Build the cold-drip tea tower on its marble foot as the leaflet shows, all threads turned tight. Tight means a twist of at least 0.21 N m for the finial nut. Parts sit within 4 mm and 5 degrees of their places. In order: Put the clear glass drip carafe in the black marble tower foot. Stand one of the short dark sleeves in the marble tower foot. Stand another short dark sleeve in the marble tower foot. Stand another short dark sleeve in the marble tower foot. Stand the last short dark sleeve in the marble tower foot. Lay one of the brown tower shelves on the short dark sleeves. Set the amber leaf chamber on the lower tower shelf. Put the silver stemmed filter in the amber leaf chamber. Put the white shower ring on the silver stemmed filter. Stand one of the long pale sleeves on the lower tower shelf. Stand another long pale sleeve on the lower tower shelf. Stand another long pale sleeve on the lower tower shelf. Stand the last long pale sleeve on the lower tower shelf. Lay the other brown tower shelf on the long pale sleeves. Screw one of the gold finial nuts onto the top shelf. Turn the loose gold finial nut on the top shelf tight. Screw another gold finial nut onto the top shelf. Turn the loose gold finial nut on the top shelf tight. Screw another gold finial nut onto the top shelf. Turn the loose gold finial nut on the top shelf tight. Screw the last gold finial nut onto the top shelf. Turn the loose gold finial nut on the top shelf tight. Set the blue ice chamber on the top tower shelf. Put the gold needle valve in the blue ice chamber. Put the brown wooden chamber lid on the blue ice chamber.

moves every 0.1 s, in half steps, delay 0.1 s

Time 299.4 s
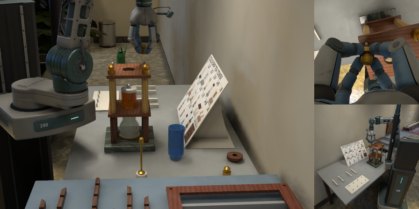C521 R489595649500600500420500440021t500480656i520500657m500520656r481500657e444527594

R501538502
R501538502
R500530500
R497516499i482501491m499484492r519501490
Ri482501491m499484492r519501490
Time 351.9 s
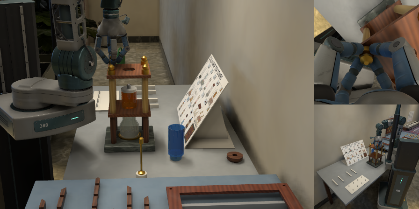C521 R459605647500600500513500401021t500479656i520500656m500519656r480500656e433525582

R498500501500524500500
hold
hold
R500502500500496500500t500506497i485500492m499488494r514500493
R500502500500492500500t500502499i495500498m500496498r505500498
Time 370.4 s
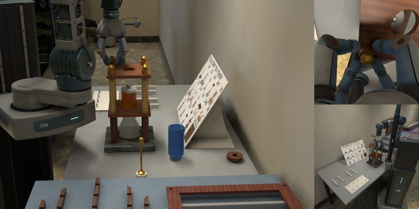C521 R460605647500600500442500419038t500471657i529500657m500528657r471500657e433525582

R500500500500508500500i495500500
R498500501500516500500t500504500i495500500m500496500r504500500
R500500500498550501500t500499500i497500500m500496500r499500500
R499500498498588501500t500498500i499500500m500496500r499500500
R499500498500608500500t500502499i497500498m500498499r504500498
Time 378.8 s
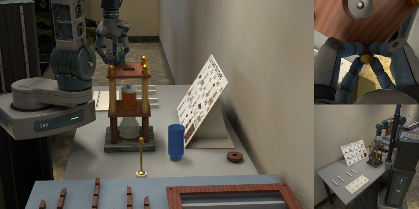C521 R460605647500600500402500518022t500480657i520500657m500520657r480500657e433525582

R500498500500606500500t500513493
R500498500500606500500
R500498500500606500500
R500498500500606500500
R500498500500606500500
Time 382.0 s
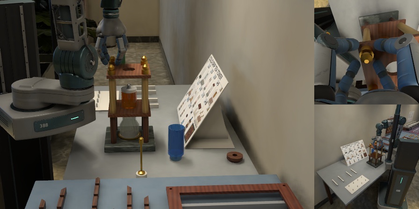C521 R460604647500600500565500424046t500467657i532500657m500533657r468500657e433526582

R505448497r481500500
R517452493
R543462482
R566472471
R585482462
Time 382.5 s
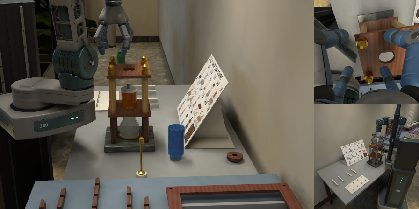C521 R464593646500600500565500424091t500445657i555500657m500555657r445500657e432526581

R594488459
R599492456499498498500e528498516
R600496453
R595504449
R593514448502498499500
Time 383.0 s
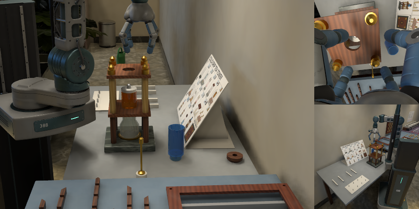C521 R489589634499600500565500424092t500445657i555500657m500555657r445500657e437525585

R586528441
R577540434499498498500
R564554435
R552568438
R538580438
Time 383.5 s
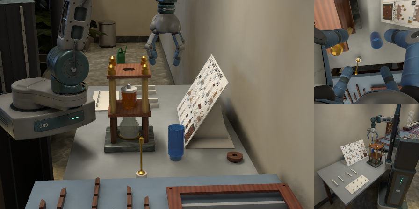C521 R512600617499600500567501426092t500445657i555500657m500555657r445500657e449528585

R530588443501498497500
R520594451
R514600457
R510602466499498498500
R507600473
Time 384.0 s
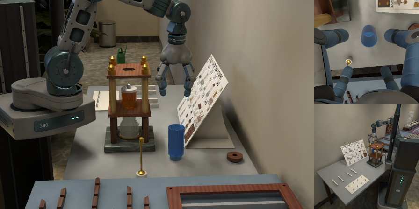C521 R518621604499600500567501426092t500445657i555500657m500555657r445500657e455531583

R503590482
R501578490
R498558497501498497500
R497540499
R498520501
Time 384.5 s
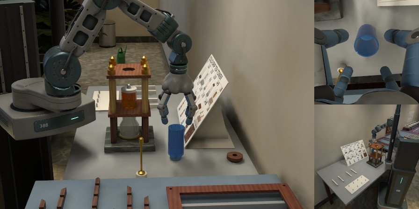C521 R520643599500600500568500427092t500445657i555500657m500555657r445500657e464536583

R500506500
hold
hold
R498522501t500507500i493500500m500493500r507500500
R498544501t500512500i488500500m500488500r512500500
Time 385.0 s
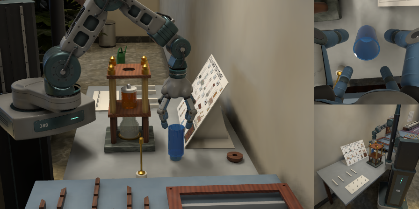C521 R520646599501600500569500427092t500445657i555500657m500555657r445500657e464537584

R500550500t500512500i488500500m500488500r512500500
R500540500t500512500i488500500m500488500r512500500
R500522500500500500500t500511500i488500500m500488500r512500500
Rt500501500i496500499m500496499r503500499
Rt500506498i490500497m500490497r510500497
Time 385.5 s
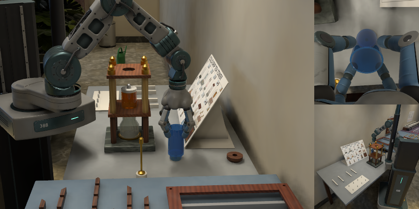C521 R520656600500600500569500427056t500463657i538500658m500538658r462500657e470541585

Rt500501500i498500500m500498500r502500500
Rt500507499i491500498m500490498r510500498
Rt500511497i484500495m500484495r516500495
Rt500513496i480500493m500480493r520500493
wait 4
R497474499
R498448501
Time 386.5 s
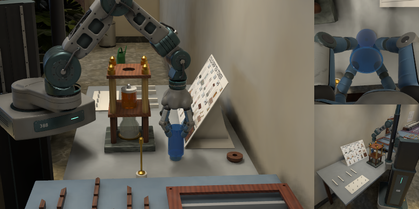C521 R520655599500600500569500427052t500465657i535500657m500535657r464500657e469540585

R498420504
R495402507
R490394515
R487394521
R486396531
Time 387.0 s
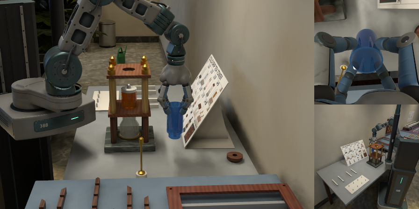C521 R517630602501600500569500427052t500465657i535500657m500535657r464500657e456531583

R488396539
R488398544
R490402550
R490404554
R490406559e498498517
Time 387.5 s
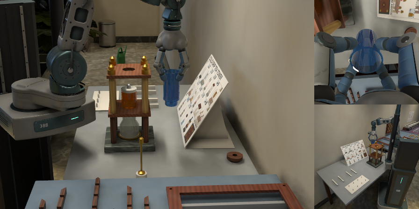C521 R515606613500600500569500427052t500465657i535500657m500535657r464500657e449528585

R487410561
R482412561
R472416563
R458422559e483492535
R438434548e467490524
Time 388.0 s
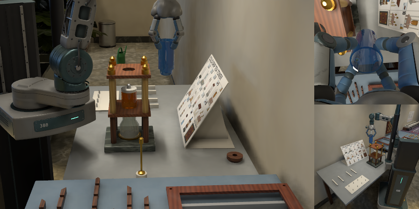C521 R509582629500600500569500427052t500465657i535500657m500535657r464500657e448527591

R419448536
R405468516
R400486503
R407504496
R423514491
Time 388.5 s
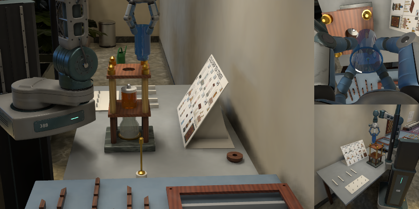C521 R486573635501600500569500427052t500465657i535500657m500535657r464500657e436525589

R448520491
R468522493
R485516497
hold
hold
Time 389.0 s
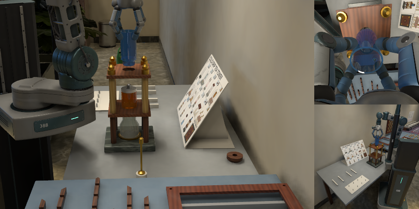C521 R476578633500600500569500427052t500465657i535500657m500535657r464500657e428526581

hold
R500500500
R498504501
R498506501
R500508500
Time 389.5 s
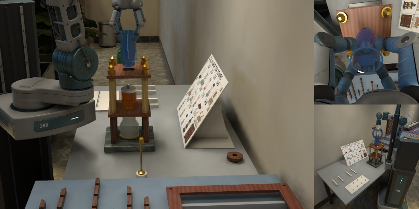C521 R476578634500600500569500427052t500465657i535500657m500535657r464500657e428526581

R499510498
R499510498
R500510500
R500510500
R500508500
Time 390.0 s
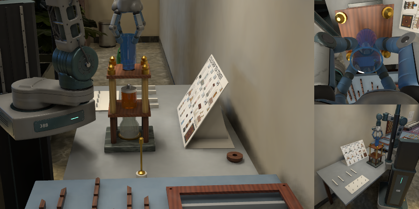C521 R476581634500600500569500427052t500465657i535500657m500535657r464500657e428526580

R500508500
R499510498
R499510498
R500510500i481501493r519501493
R500510500
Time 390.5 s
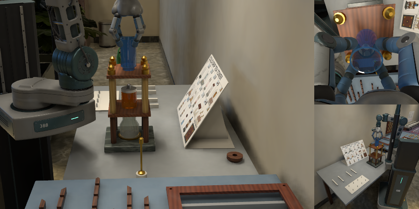C521 R476584633500600500569500427052t500465657i535500657m500535657r464500657e428526580

R500510500i481501493r519501493
R500508500i481501493r519501493
R500508500i481501493r519501493
R499510498i481501493r519501493
R499508498i481501493r519501493
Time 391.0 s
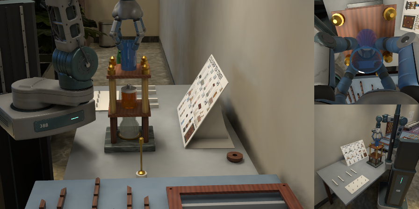C521 R476587634500600500569500427052t500465657i535500657m500535657r464500657e428526580

R500498500i481501493r519501493
Ri481501493r519501493
Ri481501493r519501493
Ri481501493r519501493
Ri481502493r519502493
Ri481502493r519502493
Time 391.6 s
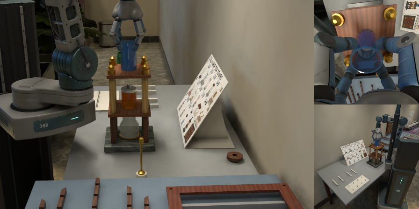C521 R476587634500600500569500427052t500465657i535500657m500535657r464500657e428526580

R499500498t500510497i483501494m500482494r517501494
Rt500505499i492501498m500492498r508501498
R500498500t500499500i501500500m500501500r499500500
Rt500497500i503500500m500503500r497500500
Rt500496500i504500500m500504500r496500500
Rt500488500i513500500m500513500r488500500
hold
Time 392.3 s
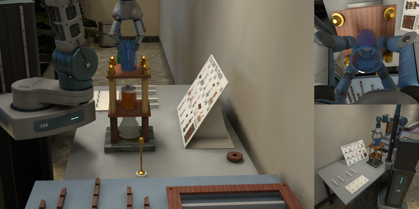C521 R476587634500600500569500427058t500462657i538500657m500538657r461500657e428526580

Rm500509500
R499496498t500506500i494500500m500494500r505500500
R499480498t500511500i488500500m500488500r511500500
R499460498t500512500i488500500m500488500r512500500
R503450494t500510500i490500500m500490500r511500500
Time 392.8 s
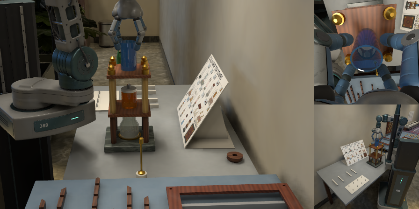C521 R476586633500600500569500427067t500458657i543500657m500543658r457500657e428526580

R507452484t500506498i490500497m500489497r510500497
R518466459t500502500i497500500m500497500r502500500
R530480432t500507498i489500497m500489497r510500497
R537500412t500516495i477500491m500478491r522500491
R537518404t500501500i497500500m500497500r503500500
